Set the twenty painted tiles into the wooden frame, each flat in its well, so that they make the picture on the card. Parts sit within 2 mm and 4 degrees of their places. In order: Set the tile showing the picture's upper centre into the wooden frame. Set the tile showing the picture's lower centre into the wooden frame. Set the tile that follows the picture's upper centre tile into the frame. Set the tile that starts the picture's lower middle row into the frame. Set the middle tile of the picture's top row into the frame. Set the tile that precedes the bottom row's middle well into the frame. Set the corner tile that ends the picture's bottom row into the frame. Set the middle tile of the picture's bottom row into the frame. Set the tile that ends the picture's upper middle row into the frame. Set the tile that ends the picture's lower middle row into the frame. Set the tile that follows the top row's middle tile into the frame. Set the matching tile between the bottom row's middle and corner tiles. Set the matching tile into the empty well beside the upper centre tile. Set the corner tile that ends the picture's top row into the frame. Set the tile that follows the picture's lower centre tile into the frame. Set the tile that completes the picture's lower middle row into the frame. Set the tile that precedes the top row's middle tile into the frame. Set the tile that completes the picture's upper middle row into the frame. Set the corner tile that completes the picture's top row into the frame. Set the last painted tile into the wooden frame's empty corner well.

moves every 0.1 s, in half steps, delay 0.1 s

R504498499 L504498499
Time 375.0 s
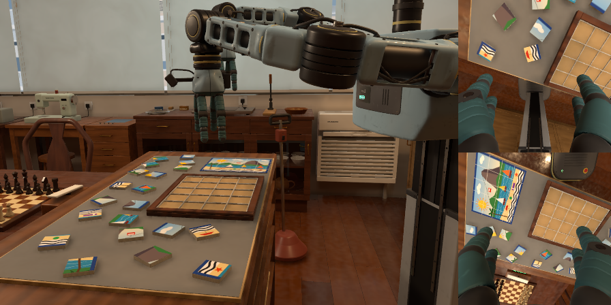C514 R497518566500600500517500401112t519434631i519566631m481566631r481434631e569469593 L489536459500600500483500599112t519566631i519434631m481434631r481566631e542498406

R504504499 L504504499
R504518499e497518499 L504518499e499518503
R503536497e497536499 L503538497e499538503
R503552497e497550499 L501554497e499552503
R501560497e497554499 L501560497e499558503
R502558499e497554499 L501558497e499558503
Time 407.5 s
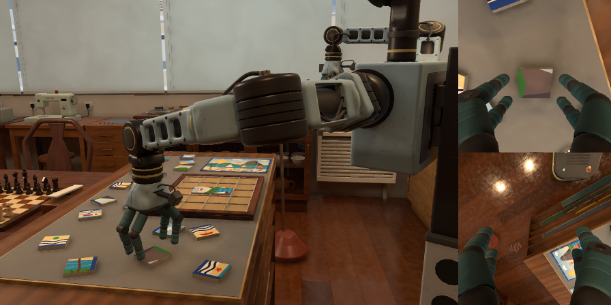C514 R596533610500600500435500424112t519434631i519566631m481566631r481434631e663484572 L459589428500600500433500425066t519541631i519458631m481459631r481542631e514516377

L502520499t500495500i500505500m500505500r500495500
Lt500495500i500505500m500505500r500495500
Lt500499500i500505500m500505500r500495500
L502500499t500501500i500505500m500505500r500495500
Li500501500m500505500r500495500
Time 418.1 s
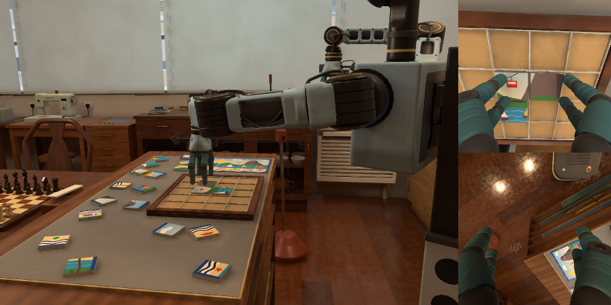C514 R596533610500600500435500424112t519434631i519566631m481566631r481434631e663484572 L477584531499600500514500599076t519546630i519454631m481454631r481546631e494528457

L431498350499486498500
L430500346499486498500
L429500345497486499500
L429498345498486501500
L430498346498486501500
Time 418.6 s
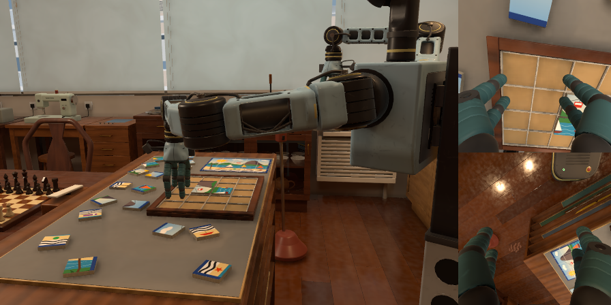C514 R596533610500600500435500424112t519434631i519566631m481566631r481434631e663484572 L462583499499600501505499600076t519546630i519454631m481454631r481546631e489527429

L430500346499486498500
L430500346499486498500
L431500348500486500500
L433498348498486501500
L433498348498486501500
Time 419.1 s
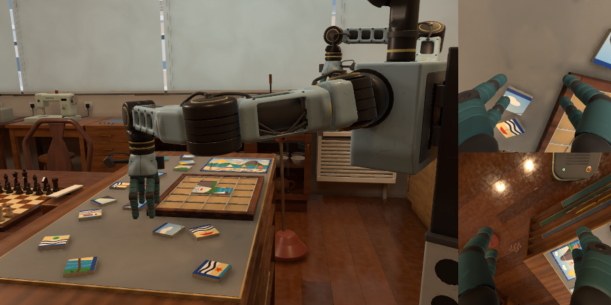C514 R596533610500600500435500424112t519434631i519566631m481566631r481434631e663484572 L447584466500600501494499600076t519546630i519454631m481454631r481546631e493525406

L431500348498486501500
L431502350498486501500
L433504354498488501500
L437506361498488501500
L449508384499490503500
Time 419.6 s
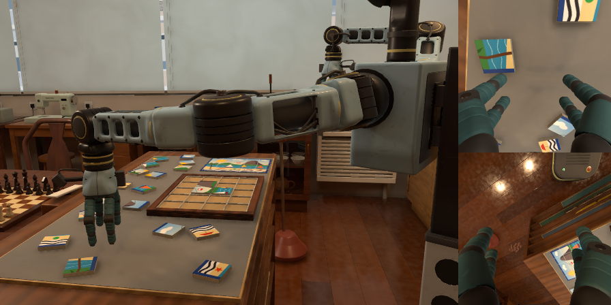C514 R596533610500600500435500424112t519434631i519566631m481566631r481434631e663484572 L432584433500600501484499599076t519546630i519454631m481454631r481546631e498524395

L461508412499492503500
L477506446
L489504474
hold
hold
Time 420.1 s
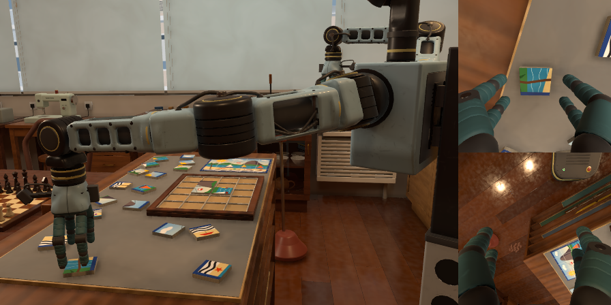C514 R596533610500600500435500424112t519434631i519566631m481566631r481434631e663484572 L425586418500600500480500598076t519546630i519454631m481454631r481546631e498524395

hold
L502498499500498500500
L502498499
L503504501500500500500t500494500i500506500m500506500r500494500
L505518502
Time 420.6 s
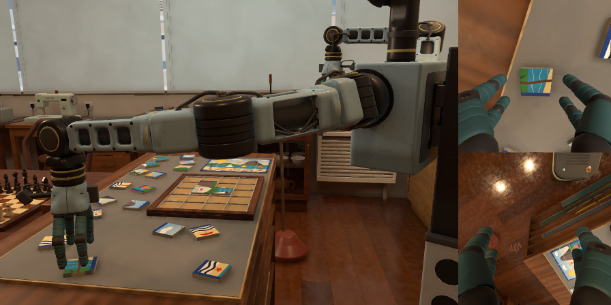C514 R596533610500600500435500424112t519434631i519566631m481566631r481434631e663484572 L425586418500600500479500598076t519546630i519454631m481454631r481546631e498524395

L506530504500502500500t500494500
L508536504499502498500t500494500i500506500m500505500r500495500
L505532502t500494500i500505500m500505500r500495500e496502508
L504524501t500494500i500505500m500505500r500495500
L502514499t500495500i500505500m500505500r500495500
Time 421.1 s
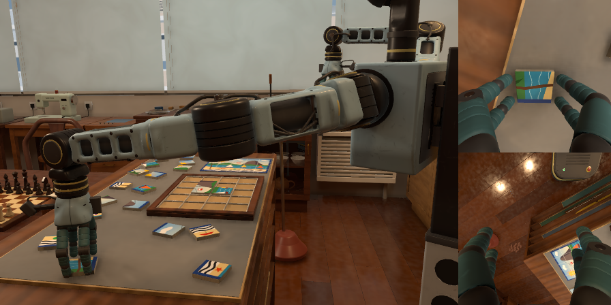C514 R596533610500600500435500424112t519434631i519566631m481566631r481434631e663484572 L426592419501600500480500598058t519536631i519462631m481462631r481538631e498525396

Lt500495500i500505500m500505500r500495500
Lt500500501i500501500m500505500r500495500
Lm500499500r500495500
Lt500497500i500506500m500505500
Lt500491498i500514498m500513498r500488498
Lt500486497i500522496m500522496r500481496
Lt500486497m500522495r500480495
Li500521496r500480496
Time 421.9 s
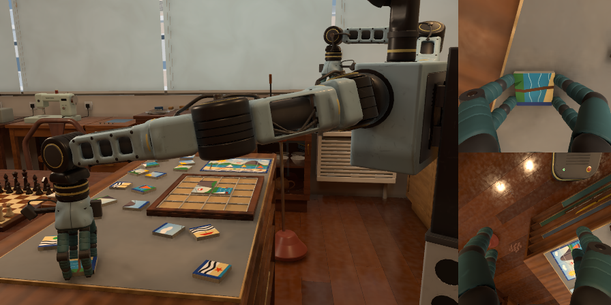C514 R596533610500600500435500424112t519434631i519566631m481566631r481434631e663484572 L426593419500600500480500598051t519532631i519466631m481466631r481533631e498525396

hold
L502498499
L502490499
L504480501500502500500
L512466511500508500500
L525456523500518500500
L547456549501538502500
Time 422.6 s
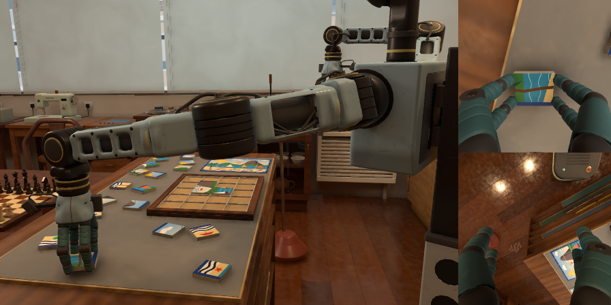C514 R596533610500600500435500424112t519434631i519566631m481566631r481434631e663484572 L427590420500600500483501599050t519532631i519466631m481466631r481533631e498524395

L570462575503560501500
L592476602502580499500
L606488616500592500500
L615496625499598498500
L618498628501600497500
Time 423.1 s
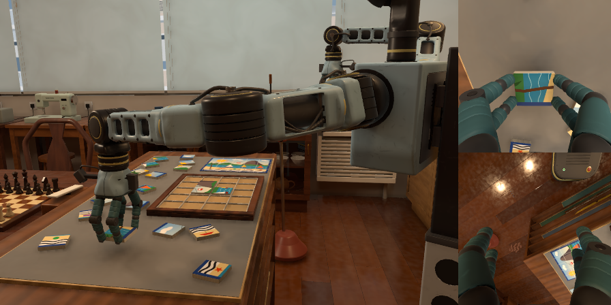C514 R596533610500600500435500424112t519434631i519566631m481566631r481434631e663484572 L443584439499600500533501594050t519532631i519466631m481466631r481533631e502522390

L619498630501602497500
L617498631501602497500
L618500628501602497500e468510553
L618500627501602497500e463508566
L615500625501600497500
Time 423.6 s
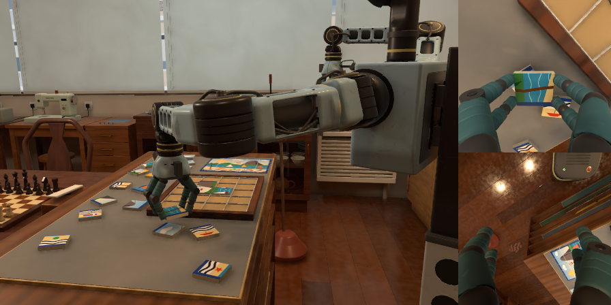C514 R596533610500600500435500424112t519434631i519566631m481566631r481434631e663484572 L468584467499600499589501546050t519532631i519466631m481466631r481533631e498524395

L609500619502594499500
L591500600502578499500
L570502575502560499500
L545502546501538497500
hold
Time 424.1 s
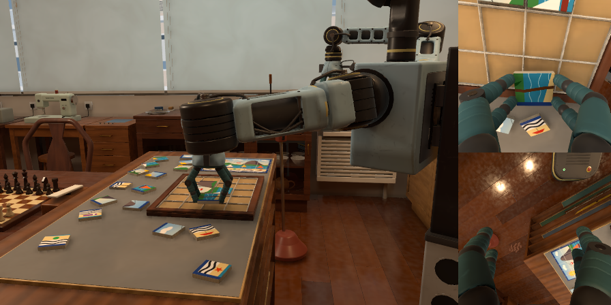C514 R596533610500600500435500424112t519434631i519566631m481566631r481434631e663484572 L487584489499600500599501488050t519532631i519466631m481466631r481533631e491526411

L509500507
L503500501502502499500
hold
hold
L501498497
hold
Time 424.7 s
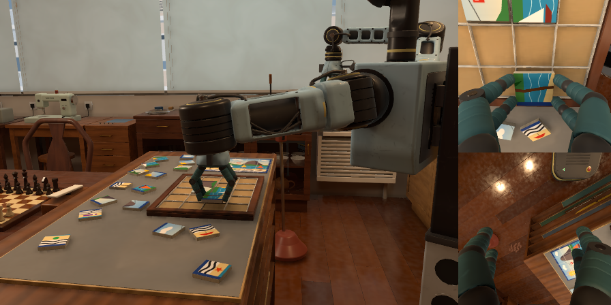C514 R596533610500600500435500424112t519434631i519566631m481566631r481434631e663484572 L489585491500600501598500483050t519532631i519466631m481466631r481533631e491527414

hold
L501508496498500501500
L501516496498502501500
L501522496
L501522496500502500500
L501518496
L501512496
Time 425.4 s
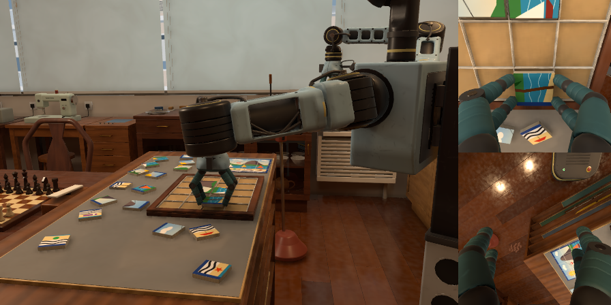C514 R596533610500600500435500424112t519434631i519566631m481566631r481434631e663484572 L489588490500600500598500482050t519532631i519466631m481466631r481533631e491528414

L501506497
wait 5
L502500499
hold
hold
hold
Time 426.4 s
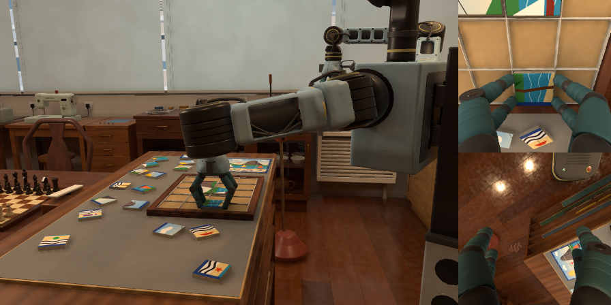C514 R596533610500600500435500424112t519434631i519566631m481566631r481434631e663484572 L489590490500600500598500482050t519532631i519466631m481466631r481533631e491529414

Lt500490498i500516497m500516497r500485497
Lt500497499i500505499m500505499r500495499
Lt500501500i500499500m500499500r500501500
Lt500503500i500497500m500497500r500503500
Lr500503500
Li500498500
Lt500502500i500499500
Li500501500
Li500501500
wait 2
L501492497t500509500i500491500m500491500r500510500
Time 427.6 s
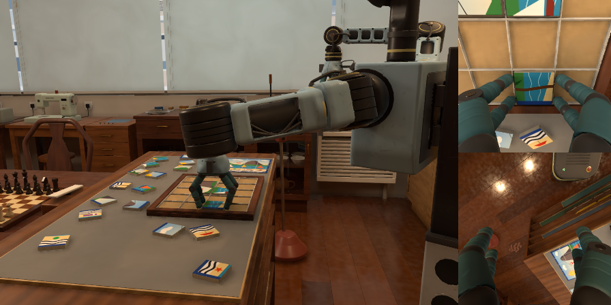C514 R596533610500600500435500424112t519434631i519566631m481566631r481434631e663484572 L489590490500600500598500482058t519537630i519463631m481463631r481537631e491529414

L499486498
L496476493500492500500m500492500r500508500
L488472485500482500500t500503500
L474472467500462500500
L459476449500442500500
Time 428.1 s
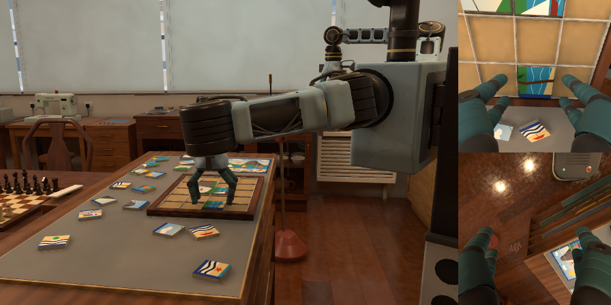C514 R596533610500600500435500424112t519434631i519566631m481566631r481434631e663484572 L488586489500600500599500488075t519546631i519455631m481455631r481546631e491528413

L446486434500424500500
L438492424500412500500
L432498420500404500500
L433502417498402501500
L434506419498404501500
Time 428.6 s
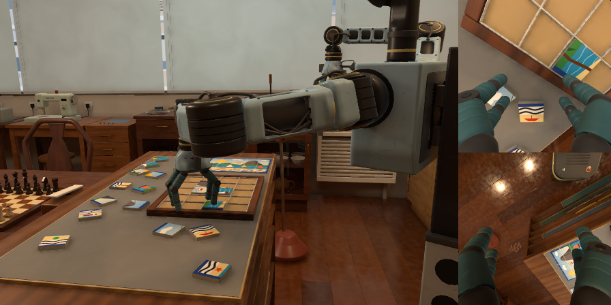C514 R596533610500600500435500424112t519434631i519566631m481566631r481434631e663484572 L475584475501600500588499547075t519546631i519454631m481454631r481546631e495525402

L438506424498410501500
L448508435499426503500
L462508450499444503500
L477506470501466502500
L488504485500482500500
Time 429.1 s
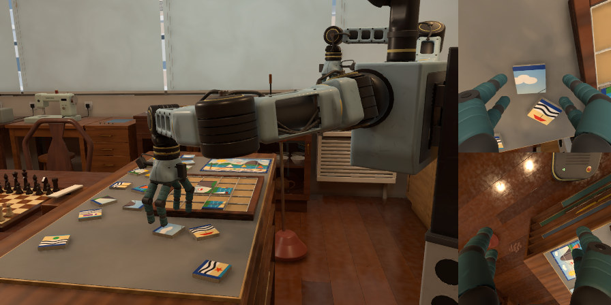C514 R596533610500600500435500424112t519434631i519566631m481566631r481434631e663484572 L464585460500600500548500587075t519546631i519454631m481454631r481546631e499524394

hold
hold
hold
L504512499501500502500t500494500i500505500m500505500r500494500
L504524501
L504534501t500494500i500505500m500505500
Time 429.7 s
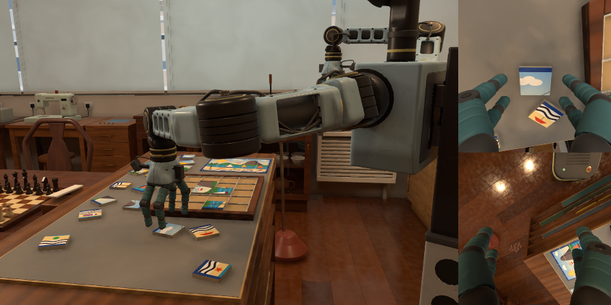C514 R596533610500600500435500424112t519434631i519566631m481566631r481434631e663484572 L463586459500600500544500590074t519545631i519455631m481455631r481545631e500524393

L504536501t500494500i500505500m500505500r500495500
L504530499t500495500i500505500m500505500r500495500
L504520499t500495500i500505500m500505500r500495500
L502510499t500495500i500505500m500505500r500495500
Lt500495500i500505500m500505500r500495500
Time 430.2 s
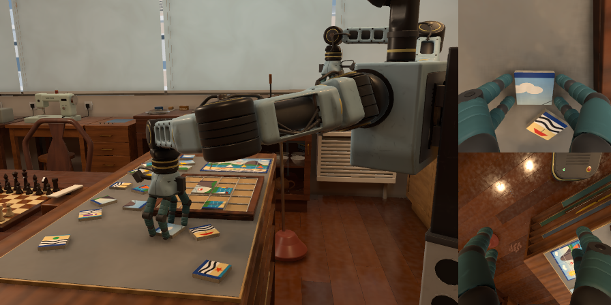C514 R596533610500600500435500424112t519434631i519566631m481566631r481434631e663484572 L463593460500600500544500590057t519536631i519462631m481462631r481537631e500525393

Lt500499500i500505500m500505500r500495500
Lt500501500i500501500r500495500
Li500499500m500501500r500499500
Lt500494499i500508499m500507499r500493499
Lt500489498i500516497m500516497r500485497
Lt500485497i500522495m500522495r500478495
